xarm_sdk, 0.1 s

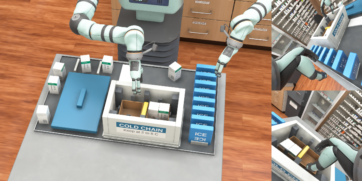R 579 32 189, 2 16 -99, 100 -3 1, 52, tips 13 7 105, 18 72 106, 3 72 105. L 449 356 200, -1 -1 -100, -91 42 0, 48, tips 13 -9 105, 18 -69 106, 4 -70 106. Base. Camera 1768 199 1579, -64 -10 -76, -15 99 0
right.set_servo_cartesian([579.0, 31.7, 188.6, 179.2, -9.1, 88.3])
right.set_gripper_position(547)
right.move_thumb(13.1, 7.3, 104.6)
right.move_index(18.1, 71.6, 105.7)
right.move_middle(3.3, 71.9, 105.2)
left.set_servo_cartesian([449.1, 355.8, 200.4, 179.9, -0.4, -114.7])
left.set_gripper_position(505)
left.move_thumb(12.5, -9.1, 104.7)
left.move_index(18.0, -69.4, 105.7)
left.move_middle(3.8, -69.6, 105.6)
base.move(0.0, 0.0, 0.0)

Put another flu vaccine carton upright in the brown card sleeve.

right.set_servo_cartesian([559.3, -18.9, 183.8, 179.8, -7.7, 87.7])
right.move_thumb(13.1, 7.1, 104.5)
right.move_index(18.1, 71.8, 105.7)
right.move_middle(3.4, 72.1, 105.2)
left.set_servo_cartesian([449.1, 355.8, 200.6, 179.8, -0.3, -114.7])
left.move_thumb(12.5, -9.0, 104.7)
left.move_index(18.0, -69.6, 105.7)
left.move_middle(3.8, -69.8, 105.6)
base.move(0.1, -0.2, 0.0)
